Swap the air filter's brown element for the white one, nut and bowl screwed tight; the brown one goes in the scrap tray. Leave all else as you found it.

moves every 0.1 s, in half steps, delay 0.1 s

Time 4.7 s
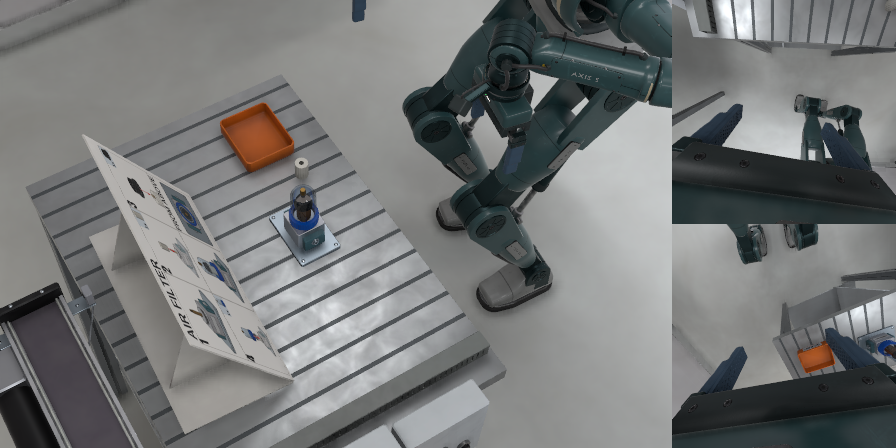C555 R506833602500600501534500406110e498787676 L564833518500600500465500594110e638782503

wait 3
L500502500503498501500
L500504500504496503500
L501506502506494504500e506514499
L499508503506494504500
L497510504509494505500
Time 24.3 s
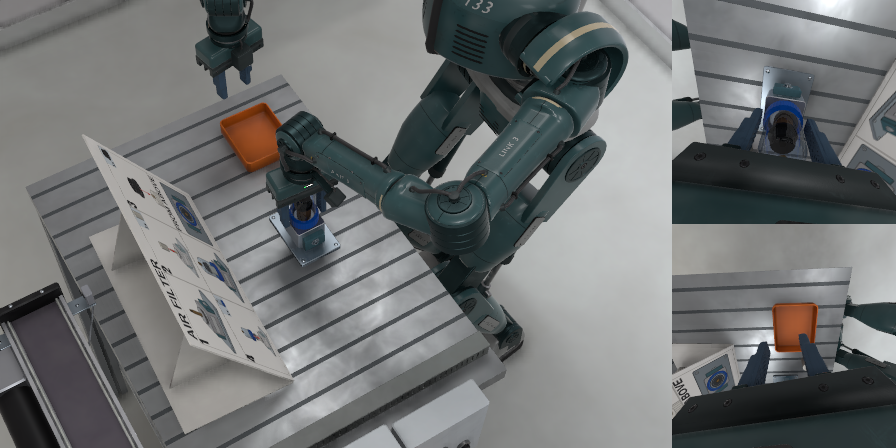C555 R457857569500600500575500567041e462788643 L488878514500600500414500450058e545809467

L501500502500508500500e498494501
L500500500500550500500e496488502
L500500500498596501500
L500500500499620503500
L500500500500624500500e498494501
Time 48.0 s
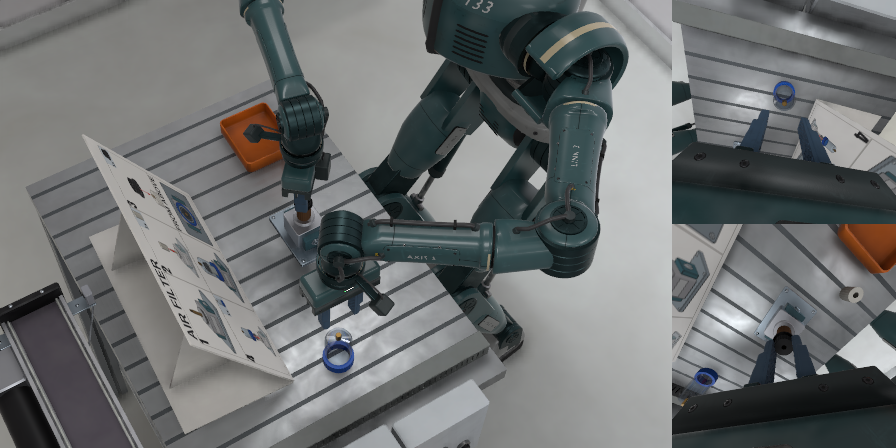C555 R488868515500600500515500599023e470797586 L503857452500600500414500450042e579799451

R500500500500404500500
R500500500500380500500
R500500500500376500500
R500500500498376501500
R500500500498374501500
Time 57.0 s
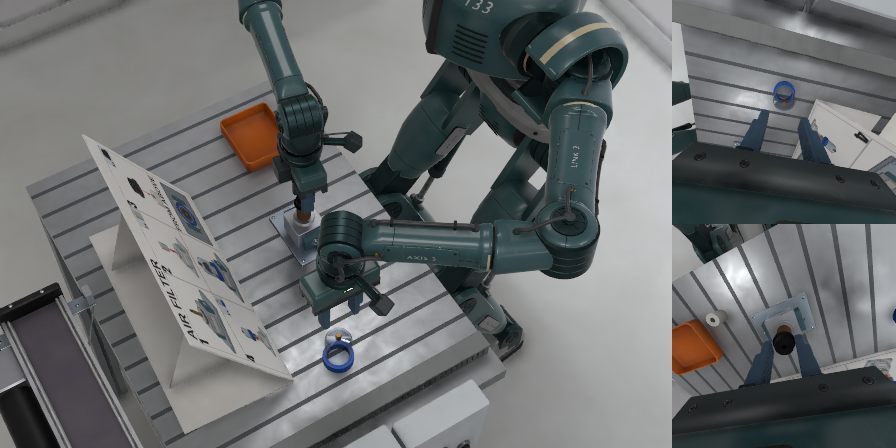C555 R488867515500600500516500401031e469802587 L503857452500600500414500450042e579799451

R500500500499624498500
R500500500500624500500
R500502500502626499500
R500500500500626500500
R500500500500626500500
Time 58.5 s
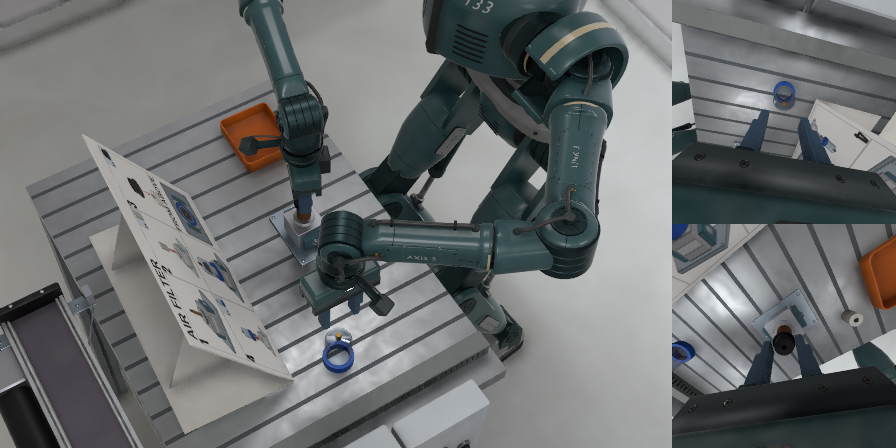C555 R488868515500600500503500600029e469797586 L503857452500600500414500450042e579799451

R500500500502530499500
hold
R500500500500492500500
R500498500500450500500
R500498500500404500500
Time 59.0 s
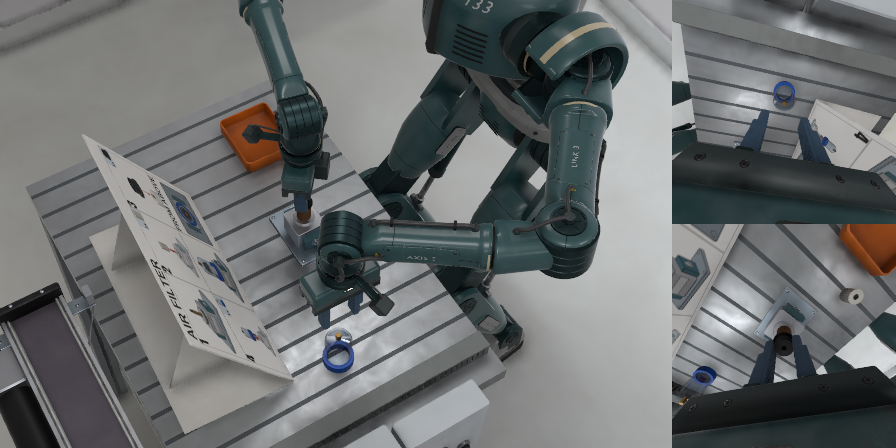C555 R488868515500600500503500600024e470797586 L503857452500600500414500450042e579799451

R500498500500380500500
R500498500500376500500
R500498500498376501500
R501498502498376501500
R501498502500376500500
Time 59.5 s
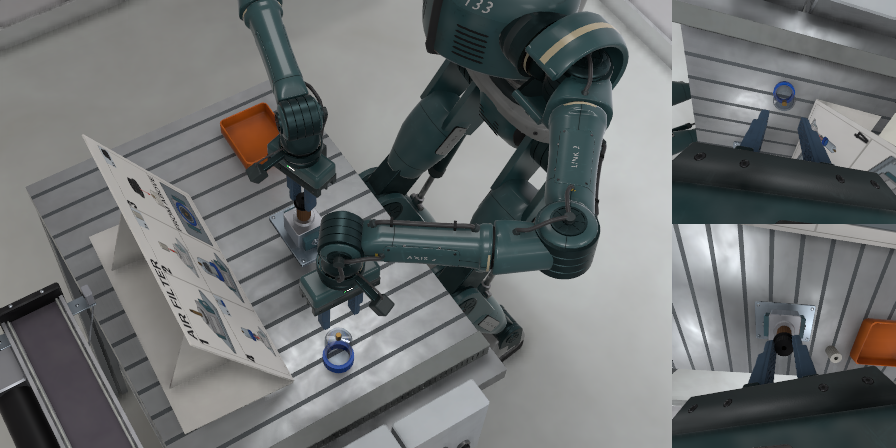C555 R488868515500600500413500549024e469799586 L503857452500600500414500450042e579799451

R501498502500374500500
R501498502500374500500
R500498500500374500500
R500498500500374500500
R498498501500374500500
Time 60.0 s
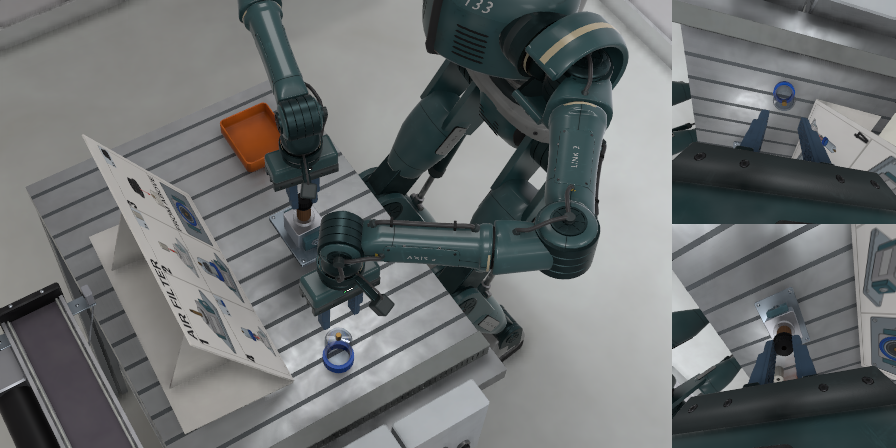C555 R488868515500600500418501442024e469801587 L503857452500600500414500450042e579799451

R498498501498376501500
R498496501498376501500
R498496501498376501500
R500496500501374502500
R500496500499374503500
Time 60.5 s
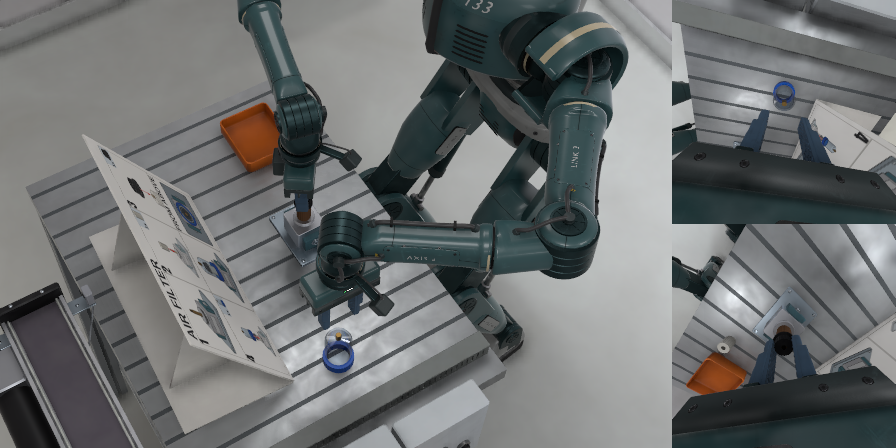C555 R488868515501600500516500401023e469802587 L503857452500600500414500450042e579799451

R500496500498374501500
R500496500500374500500
R501498502500376500500
R501502502501376502500
R500500500500382500500
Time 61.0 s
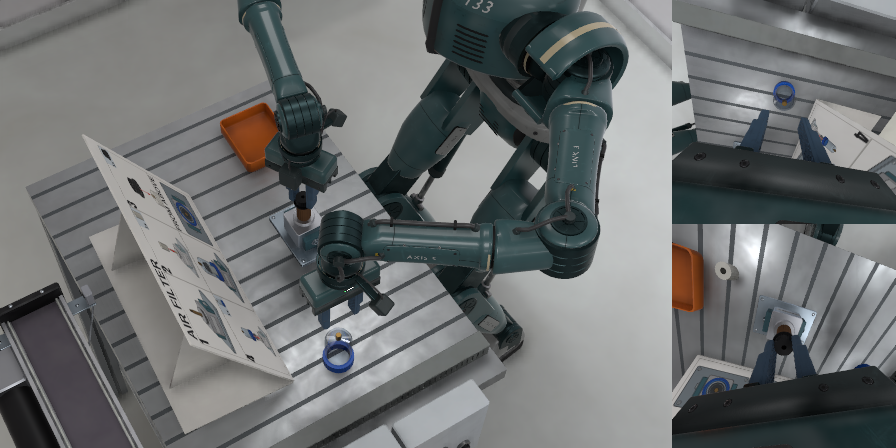C555 R488867515500600500596500471023e469803587 L503857452500600500414500450042e579799451

R500496500500424500500
R500494500500470500500
R500494500
hold
hold
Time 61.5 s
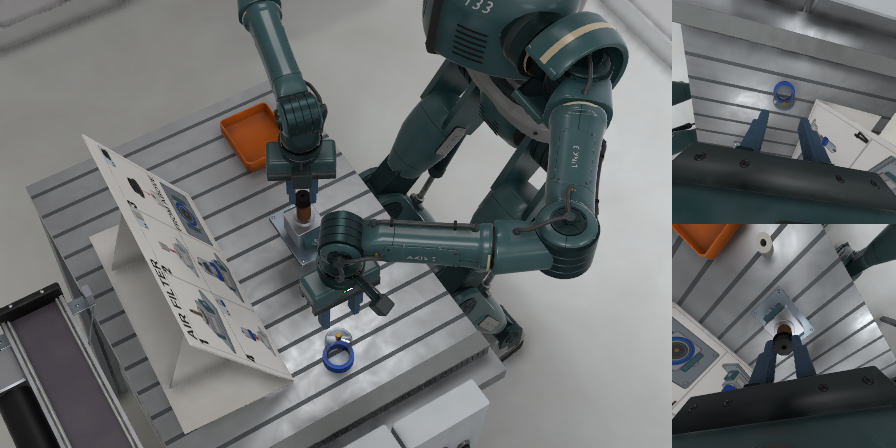C555 R488866515500600500600500504023e469802587 L503857452500600500414500450042e579799451

hold
R500486500
R500474500e500480500
R500476500
R495486504500502500500 L500500504
R474480524500516500500 L494502529500502500500
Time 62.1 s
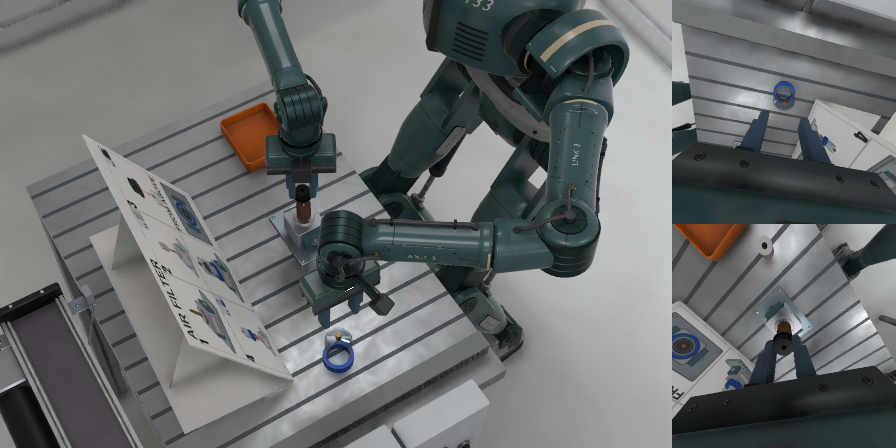C555 R487862515500600500600500504023e469799587 L503857453500600500414500449042e579798451

R446464545500532500500 L484500561500504500500
R421472566500540500500 L478500588499506498500
R410488576500540500500 L475502605499508498500
R403500579500538500500 L473504612500508500500
R403500579500538500500 L473502612500508500500
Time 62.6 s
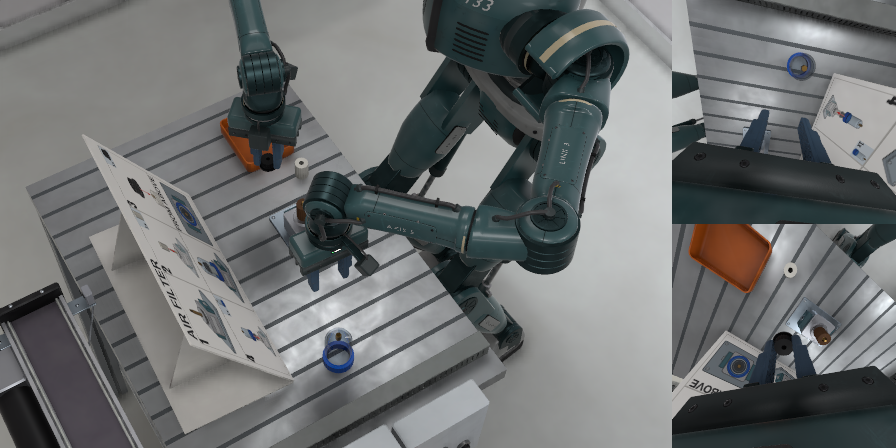C555 R468857531500600500596500472023e461797606 L498858475500600499411500454042e570799453

R403500581502538499500 L473500612502508499500
R403500581502538499500 L472500613502508499500e434498529
R403502581500538500500e495498569 L472502613500508500500e429492536
R403500581501538502500e499496567 L473506610500510500500
R403498581501538502500e501496557 L477524595500510500500
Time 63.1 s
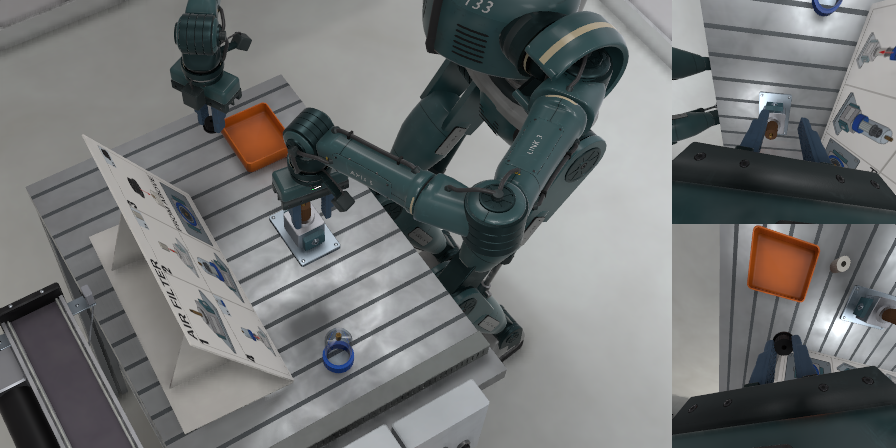C555 R443857553500600500581500441023e459797626 L490858504500600499408500461042e552798461

R403500581500538500500 L481548573502508499500
R404500578500538500500 L490560540
R404500578500538500500 L496558515501502502500
R405500580501538502500 L500550500
R406500578501538502500 L501542497
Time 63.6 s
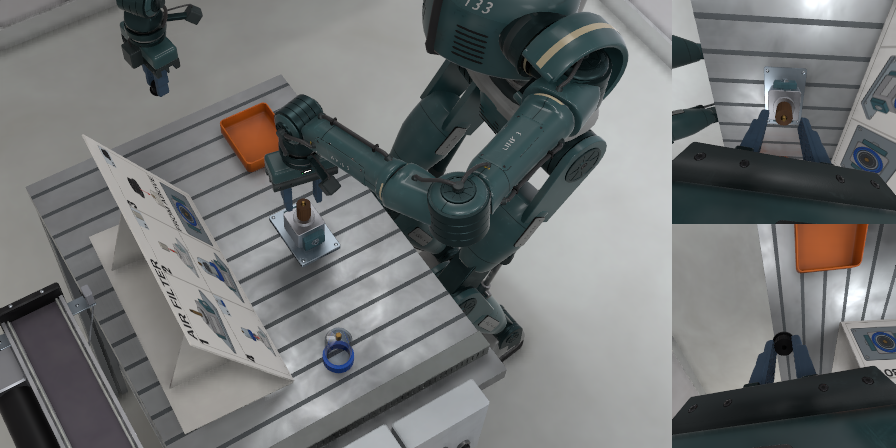C555 R418857574501600500556499417023e459798636 L488872514500600500406500465042e545805466

R422500564500532500500 L499528498
R443500547500522500500 L500518500500500500477
R468500526501512502500
L500502500
hold
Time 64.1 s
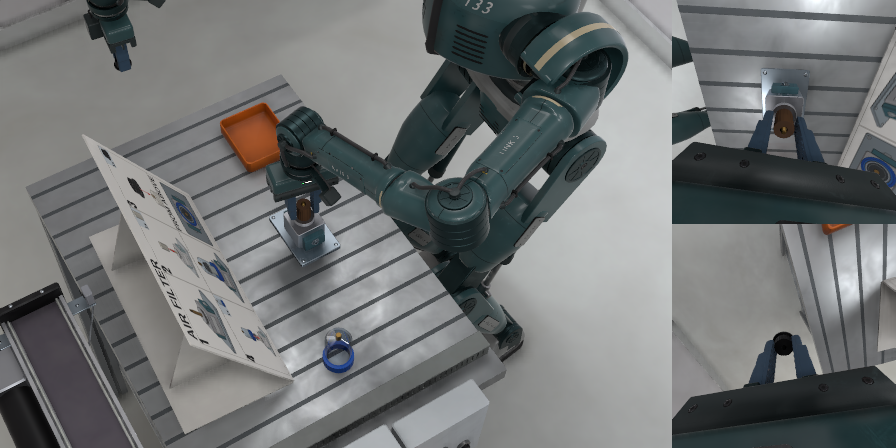C555 R405857584500600500540500409023e459799637 L488876514500600500406500465024e545807467

hold
hold
L500498500500500500493
L500486500500500500504
L500468500
Re500500500 L500436500e503464496
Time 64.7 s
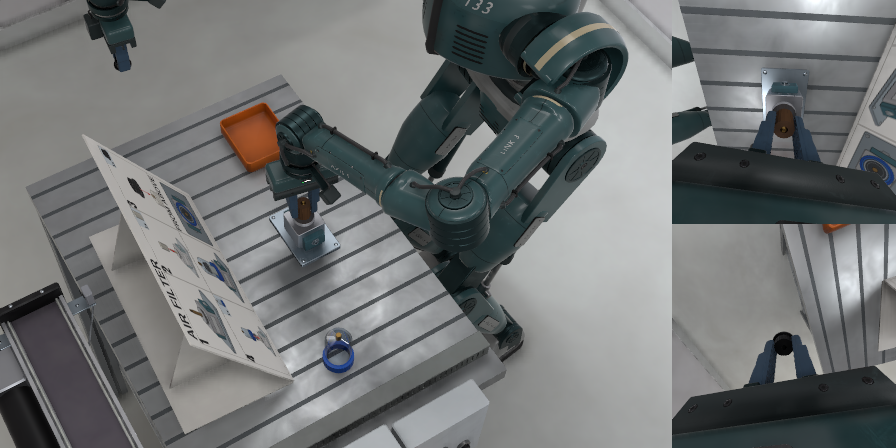C555 R405857584500600500541500409023e459799637 L488873514500600500406500465024e545806466

L500418500e506454495
L502440499
L502478499
L500498500
hold
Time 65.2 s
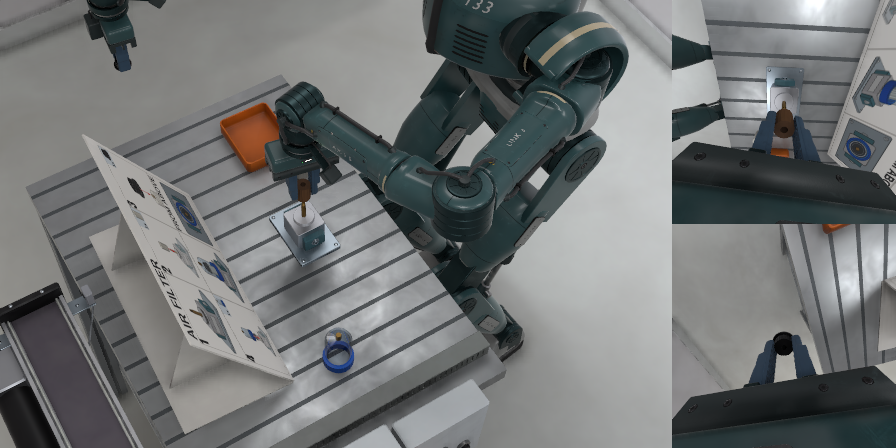C555 R405857584500600500541500409023e459799637 L488861514500600500406500465024e545800466

L496498506
L485492534
L471488565
L460502592
L453522606e430510577
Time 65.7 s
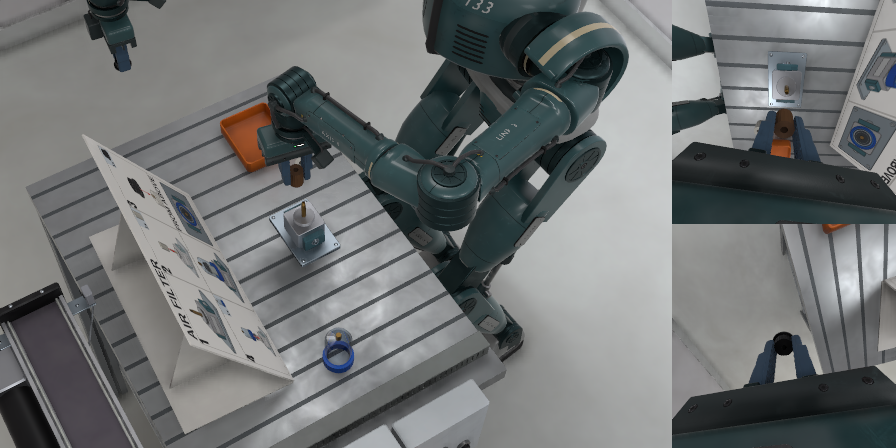C555 R405857584500600500541500409023e459799637 L482860526500600500406500465024e537800474

L450536610e428518592
L450536610e435520597
L450536610e446524601
L451536607e453524606
L461530590
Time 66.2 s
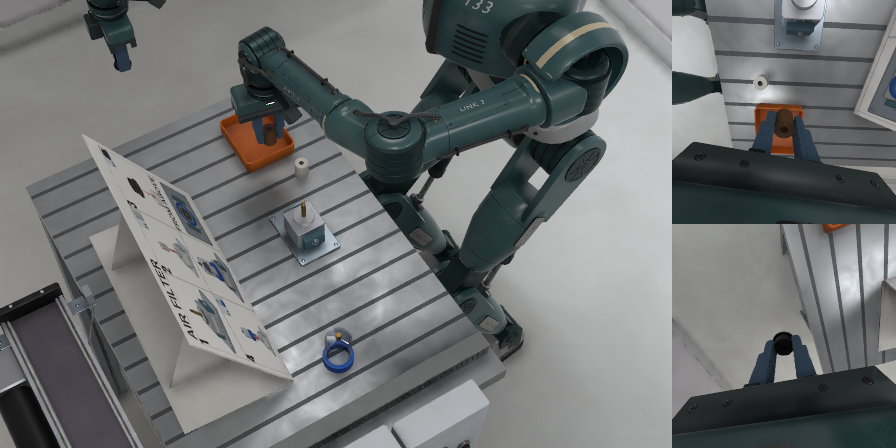C555 R405857584500600500541500409023e459799637 L470869554501600500406501465024e521805500

L470524567
L481512535
hold
hold
hold
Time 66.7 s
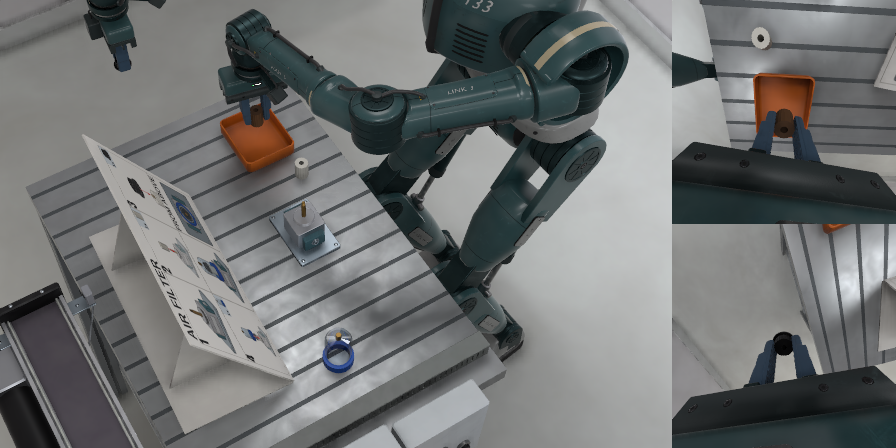C555 R405857584500600500541500409023e459799637 L466872564500600500406500465024e518808510

L500500500
L500504500
L500522500
L500544500
L500558500
L500560500
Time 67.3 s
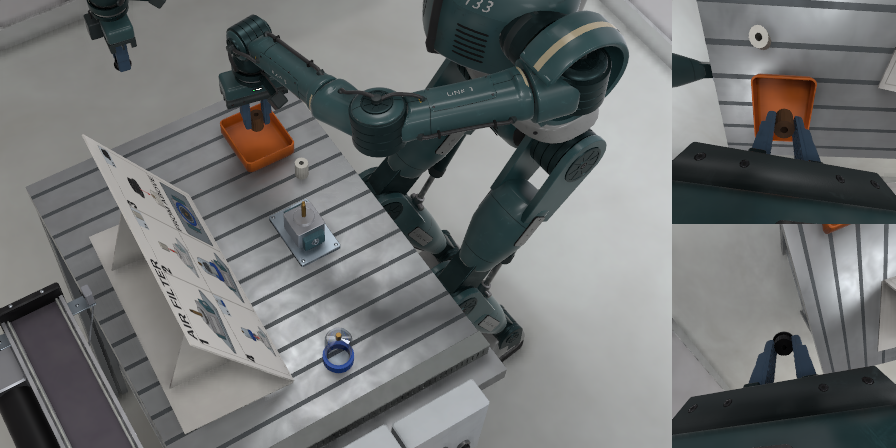C555 R405857584500600500541500409023e459799637 L466878564500600500406500465024e518812511

L500550500
L500536500
L498522501e500504504
L500514500
hold
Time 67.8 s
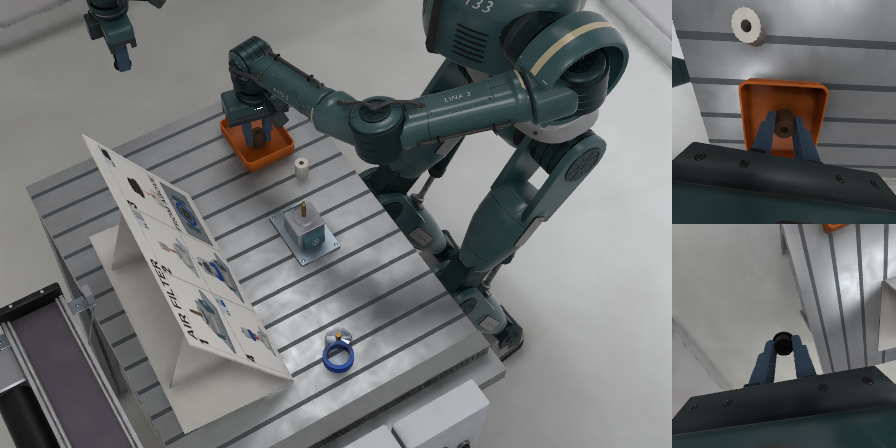C555 R405857584500600500541500409023e459799637 L466889564500600500406500465024e518816512

R500498500 L500502500500500500512
hold
hold
hold
L500494500
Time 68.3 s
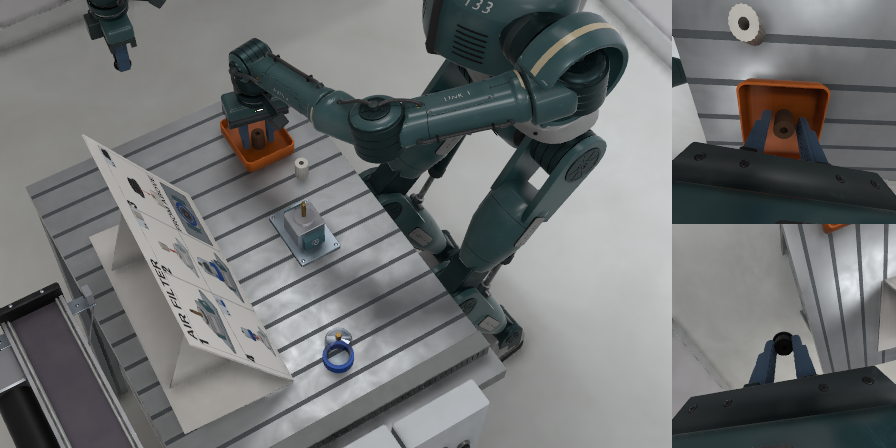C555 R405857584500600500541500409023e459799637 L466889564500600500406500465036e518816513

L502474499
L502456499
L500454500
L503464496500502500510
L524464480500508500500
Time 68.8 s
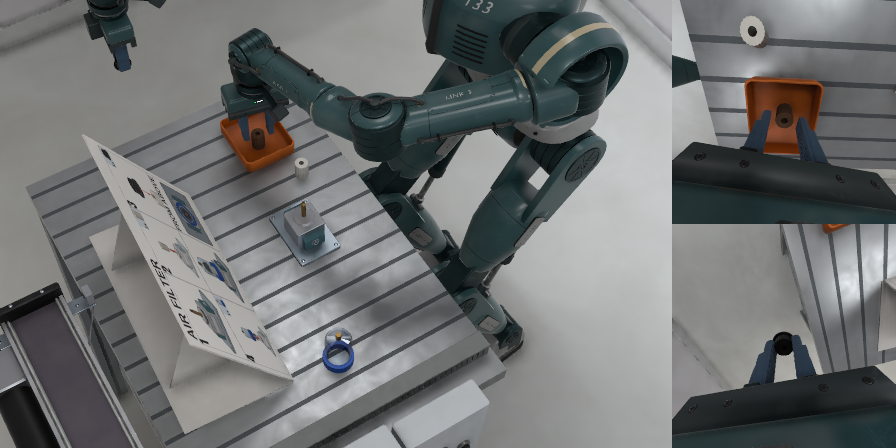C555 R405857584500600500541500409023e459799637 L466881564500600500406500465036e518812510

L550464461500516500500
L572474442500520500500e528472409
L580490435501522497500
L570500442501518497500
L555502456499512498500
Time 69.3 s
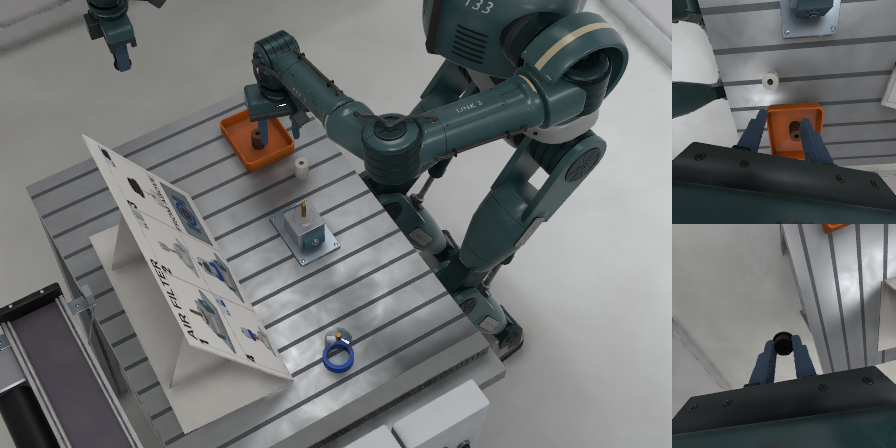C555 R405857584500600500541500409023e459799637 L480875552500600500402500480046e525807490

L528502476499506498500
L511502490
hold
hold
L500514500
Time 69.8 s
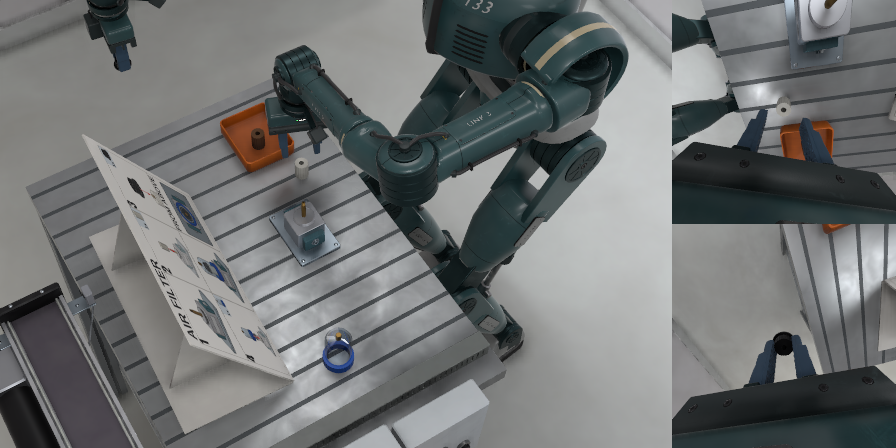C555 R405857584500600500541500409023e459799637 L486875547500600500401500484046e528807486

L500530500
L500542500
L501546502
L500544500
L500538500
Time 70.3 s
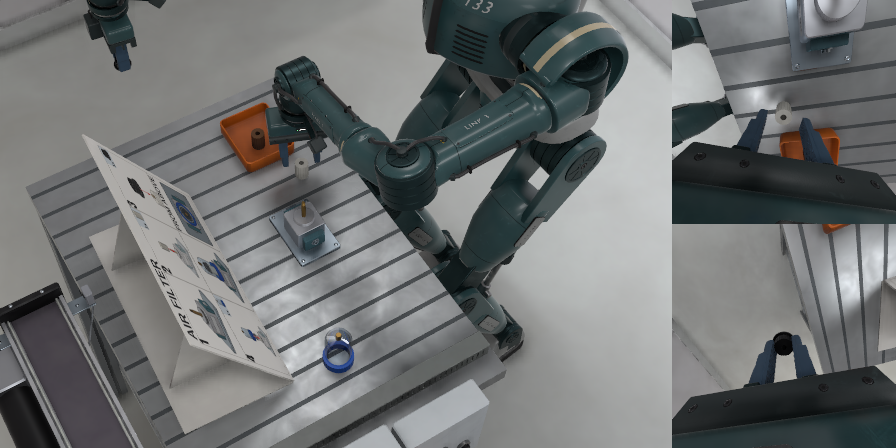C555 R405857584500600500541500409023e459799637 L486884547501600500401501484046e528813487

L500526500
L500516500
L497508499
hold
L500500500
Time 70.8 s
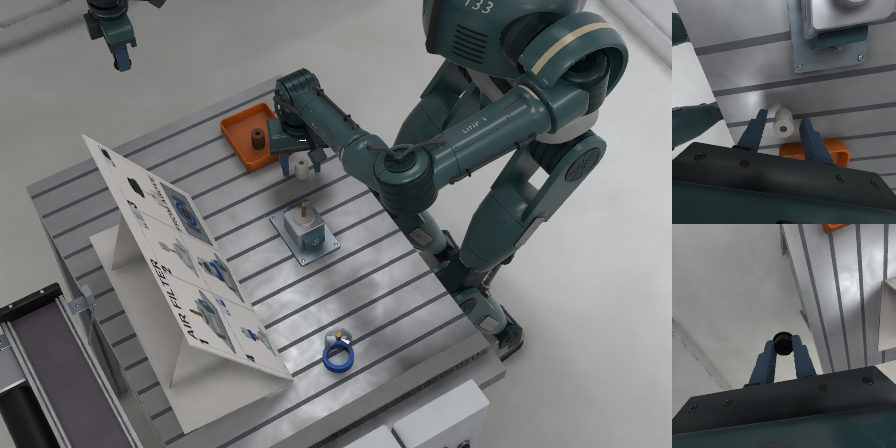C555 R405857584500600500541500409023e459799637 L486889547501600500401500484046e528815487

L501498502501500502472
Le498494501
L500500500
hold
hold
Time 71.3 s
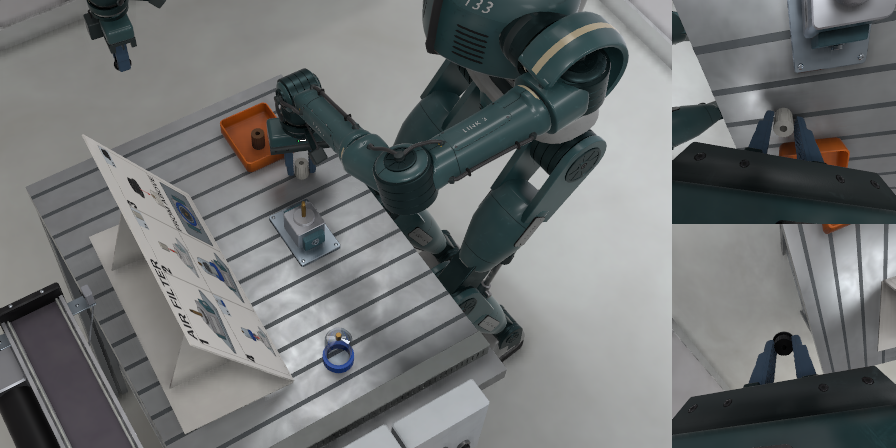C555 R405857584500600500541500409023e459799637 L486889547500600500401500484025e528814487

hold
L500498500499500498493
L500484500499500498504
L500462500
L500434500
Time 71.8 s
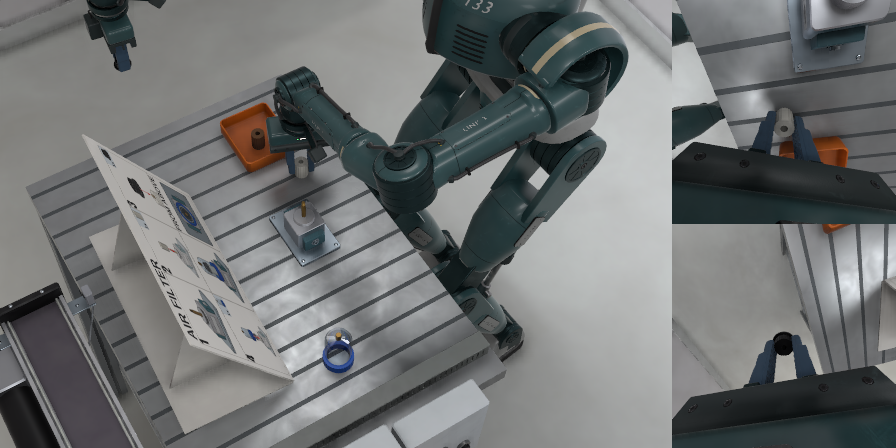C555 R405857584500600500541500409023e459799637 L486886547500600500401500484024e527812487

L502418499
L500440500e501460493
Re499496498 Le498480501
hold
L500500500
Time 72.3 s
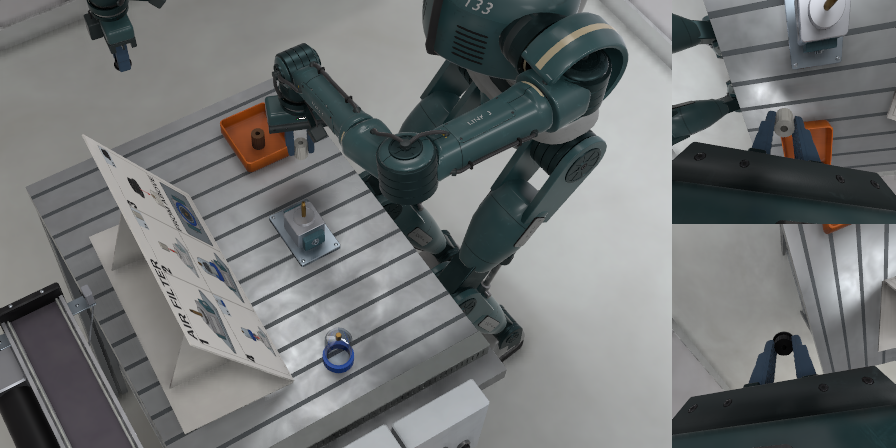C555 R405857584500600500541500409023e459798637 L486874547500600500401500484024e527806486

hold
hold
L499462485500490500500
L502428466500480500500
L504432434501474502500
L506462406500474500500
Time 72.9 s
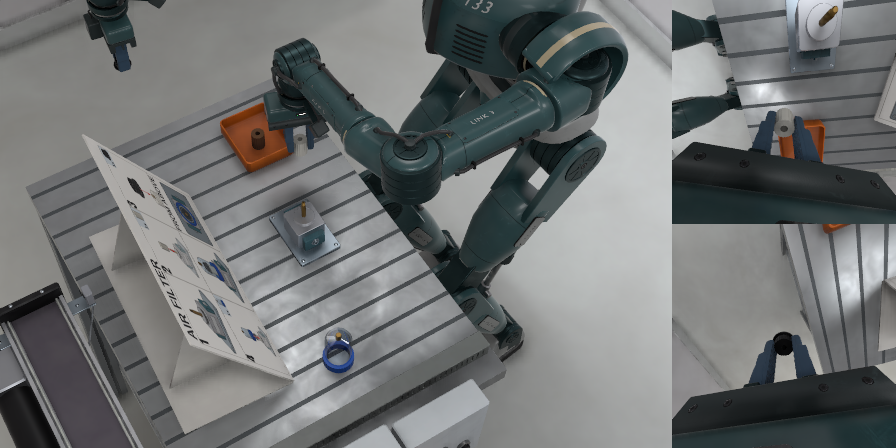C555 R405857584500600500541500409023e459798637 L486865543500600500403500475024e532801480

L506484391500476500500
L505496394500478500500
L505500412500482500500e549494455
L503500432499486498500
L503500463497492499500
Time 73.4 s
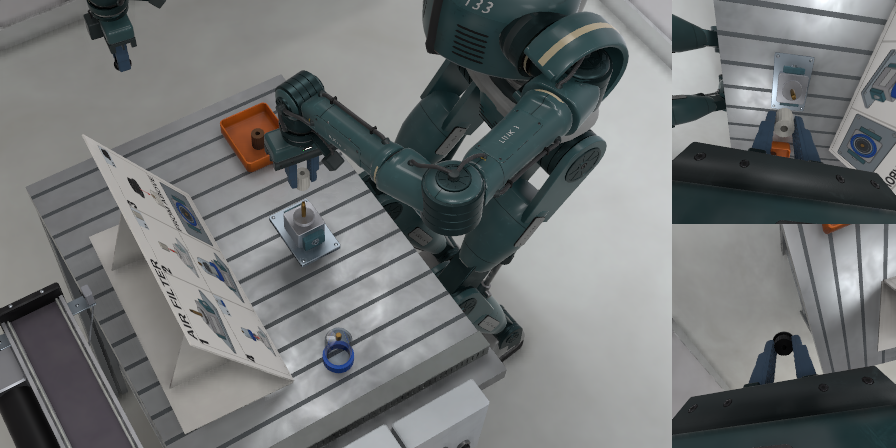C555 R405857584500600500541500409023e459798637 L487862517500600501410500456024e545799467

L500500487
hold
hold
hold
L501504502
L501506502
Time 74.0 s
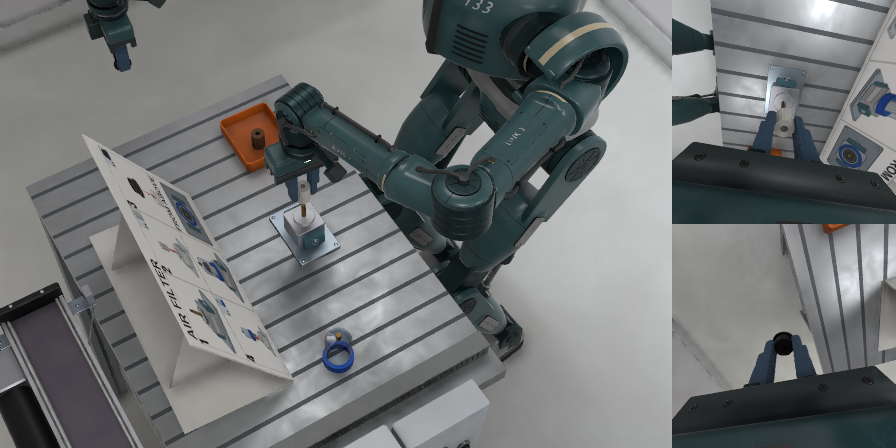C555 R405857584500600500541500409023e459798637 L488862514500600500411500454024e545799466

L501510502
L500510500
L500512500
L500512500
L500512500
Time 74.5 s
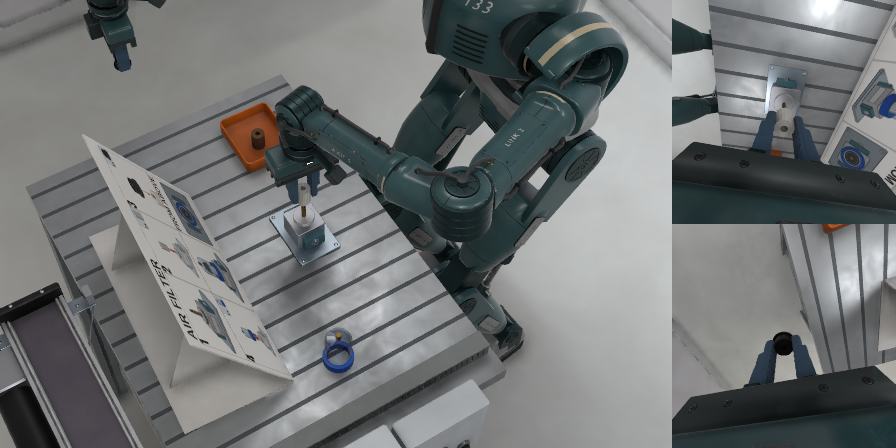C555 R405857584500600500541500409023e459798637 L488865514500600500411500454024e545801466

L500512500
L500512500
L500512500
L500512500
L500512500
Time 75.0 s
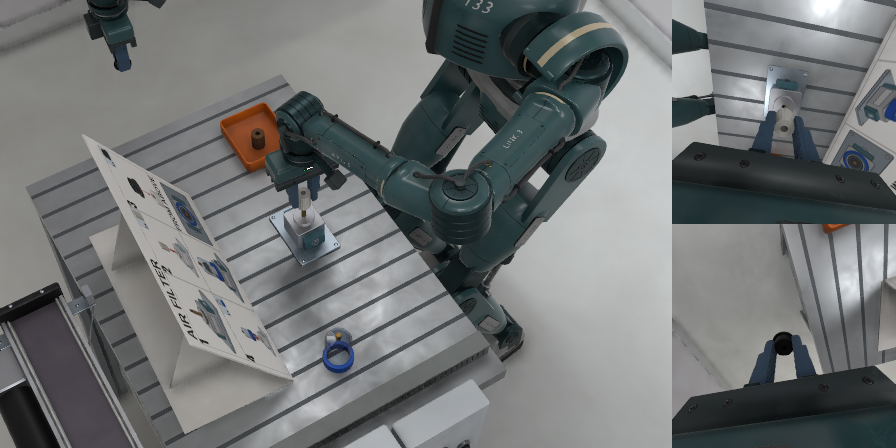C555 R405857584500600500541500409023e459798637 L488868514500600500411500454024e545802466

L498512501
L498510501
L500510500
L500512500
L500512500
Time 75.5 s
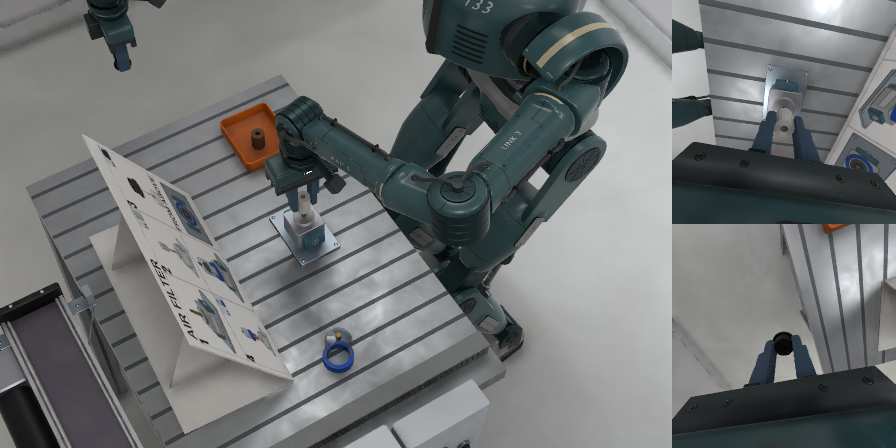C555 R405857584500600500541500409023e459798637 L488871514500600499411500454024e545804466

L500512500
L500512500
L500512500
L500512500
L500512500
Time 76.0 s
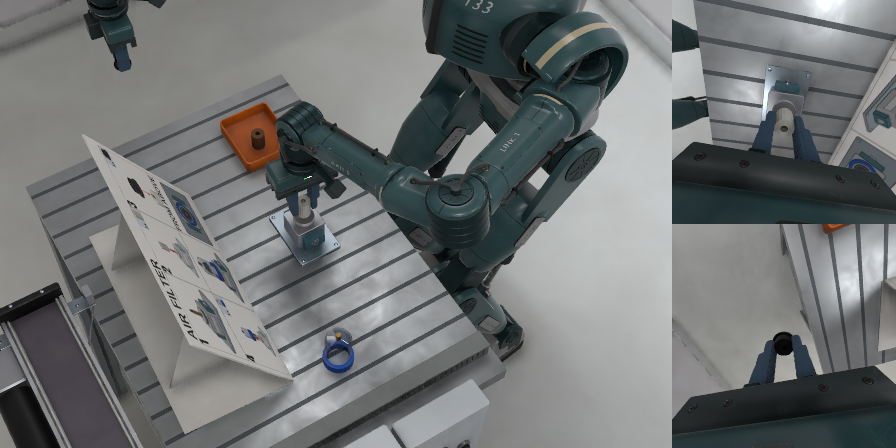C555 R405857584500600500541500409023e459798637 L487874514500600500411500454024e544806467

L500512500
L500510500
L500506500
hold
L500500500
hold
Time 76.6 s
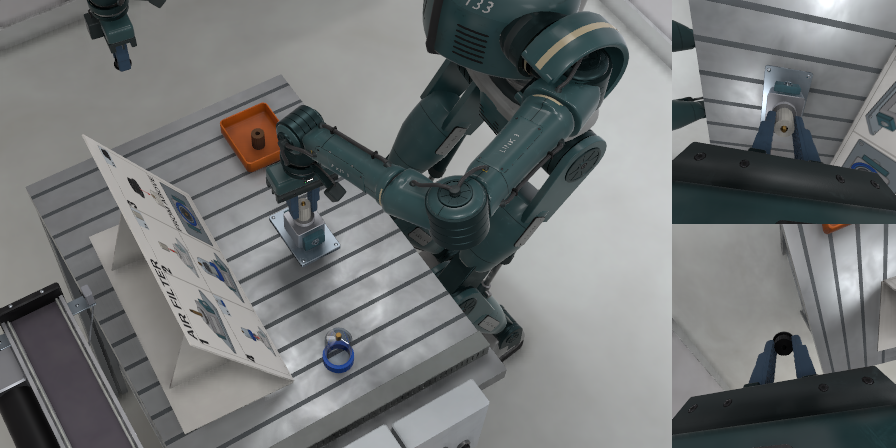C555 R406857584500600500541500409023e459798637 L488875514500600500411500454024e544806467

hold
hold
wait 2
L500500500502500499519
hold
hold
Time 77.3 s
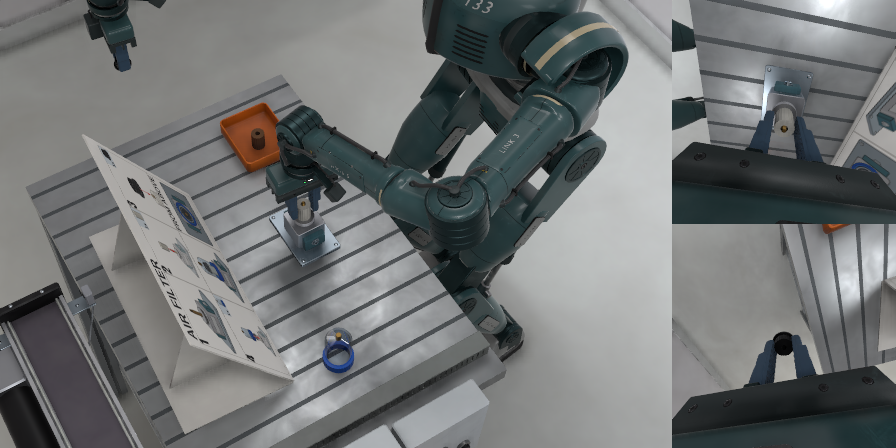C555 R405857584500600500541500409023e459798637 L488875514500600500411500454037e544807467

hold
hold
hold
R511500490500496500500 L500490500
R536502469500486500500 L500466500
R564504448500474500500 L500450500
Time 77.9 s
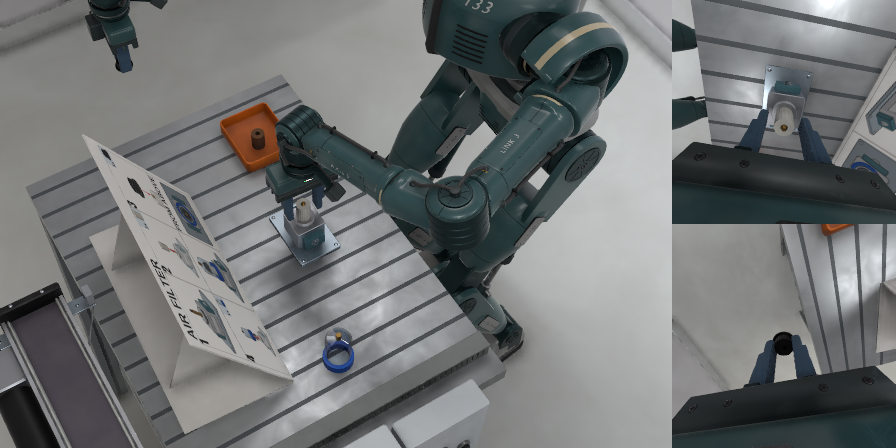C555 R408857582500600500545500410023e459798637 L487872514500600500411500454043e545805466

R583506432500466500500 L502454499
R594508422500462500500 L507468481500500500527
R597508419500460500500 L514484445500498500500
R598508418499460498500 L522494410
R598508418499460498500 L526500392500498500500e570496456
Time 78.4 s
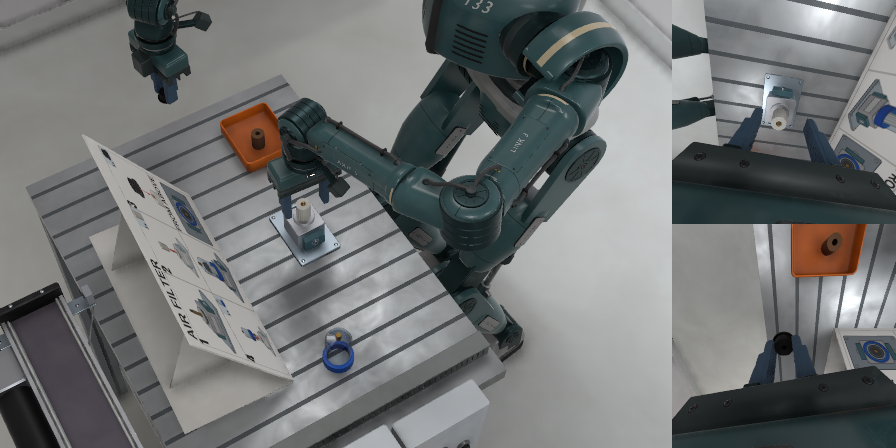C555 R432859562499600500571500430023e459799632 L490865504500600500411500453067e552802461

R598508418500460500500 L527502388500498500500e572496461
R597508419500460500500 L527502388500496500500e569496467
R597510421500460500500 L527502388e564502472
R595506420499460498500 L526498391498498501500e559500479
R597506419499460498500 L527500388498498501500e556498482
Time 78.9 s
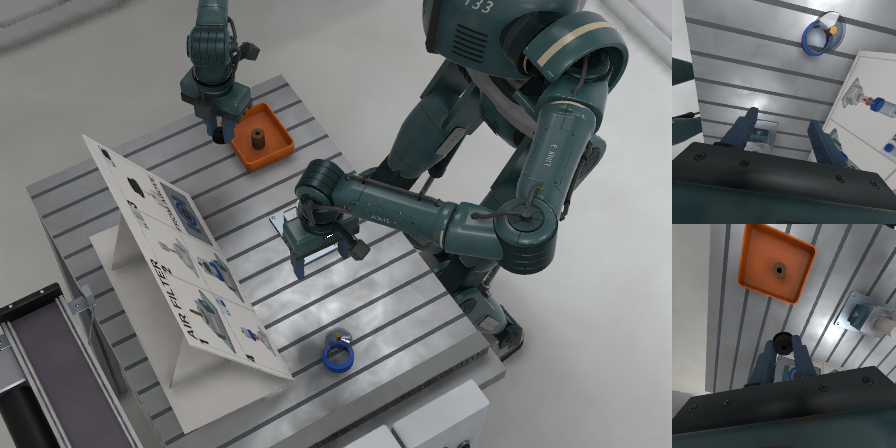C555 R457861541500600500592500460023e459799616 L497865475500600500413500452070e569802453

R597508421500460500500 L526502391
R597506419500460500500 L522504401500498500500
R597506419500462500500 L518516425500496500500
R587508428500466500500e534498418 L511520453
R572506442500470500500 L505512478e508502498
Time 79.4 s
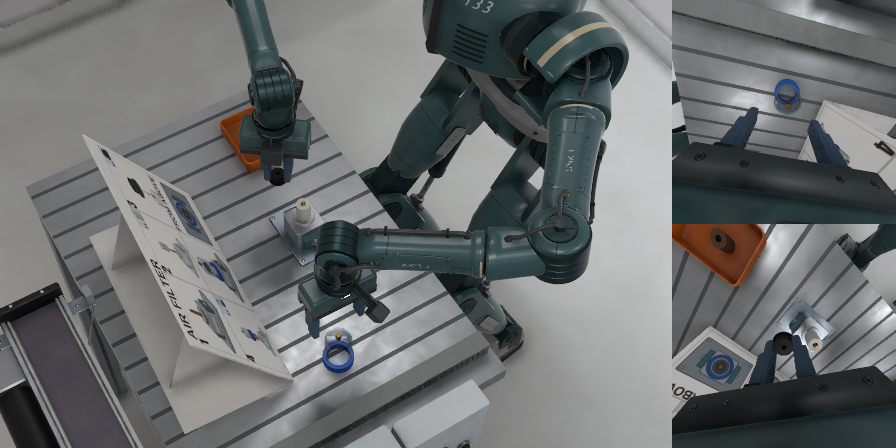C555 R482863520500600500600500494023e466800593 L503868453500600501414500450070e578804451

R546502461500480500500
R522500481497490499500 L498498501498500501500
hold
R500500500
hold
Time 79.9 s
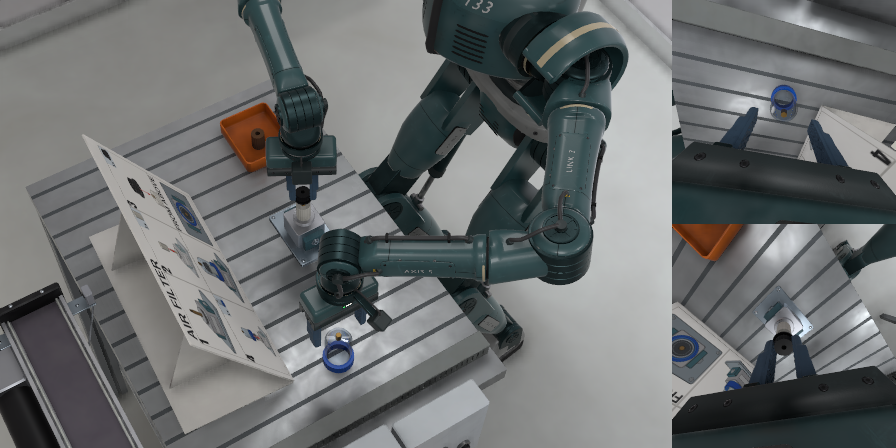C555 R488863515500600499600500503023e469799587 L503869452500600500414500450070e578803451

hold
hold
hold
L499500498
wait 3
R500510500
R499518498
